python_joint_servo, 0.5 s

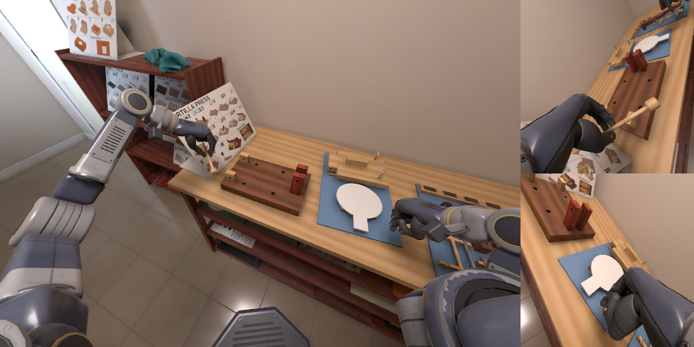R joints 107 42 -52 129 65 -105 -7, 303 -392 132, -1 0 -100, 100 1 -1, 0, tips 21 44 80, 17 48 124, 6 44 75, -10 40 66, -22 38 59. L joints 33 78 -56 62 94 -82 -46, 605 136 187, 4 -13 -99, -35 93 -14, 4, tips 15 -38 124, 24 -56 125, 6 -57 125, -10 -43 56, -22 -42 51. Torso joints 559. Base. Camera 113 -9 572, 70 -6 -72, -9 -100 0
right.servo_j([1.859, 0.737, -0.914, 2.246, 1.140, -1.835, -0.120])
right.gripper.move(0.000)
right.move_thumb(0.021, 0.044, 0.080)
right.move_index(0.017, 0.048, 0.124)
right.move_middle(0.006, 0.044, 0.075)
right.move_ring(-0.010, 0.040, 0.066)
right.move_little(-0.022, 0.038, 0.059)
left.servo_j([0.572, 1.354, -0.973, 1.076, 1.645, -1.426, -0.803])
left.gripper.move(0.004)
left.move_thumb(0.015, -0.038, 0.124)
left.move_index(0.024, -0.056, 0.125)
left.move_middle(0.006, -0.057, 0.125)
left.move_ring(-0.010, -0.043, 0.056)
left.move_little(-0.022, -0.042, 0.051)
torso.move(0.559)
base.move(0.000, 0.000, 0.000)

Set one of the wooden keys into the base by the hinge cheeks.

right.move_index(0.017, 0.047, 0.125)
right.move_middle(0.006, 0.044, 0.074)
right.move_ring(-0.010, 0.040, 0.067)
left.servo_j([0.607, 1.267, -0.972, 1.131, 1.708, -1.563, -1.024])
left.gripper.move(0.000)
left.move_thumb(0.015, -0.047, 0.121)
left.move_index(0.023, -0.051, 0.123)
left.move_middle(0.006, -0.052, 0.123)
left.move_little(-0.021, -0.041, 0.052)
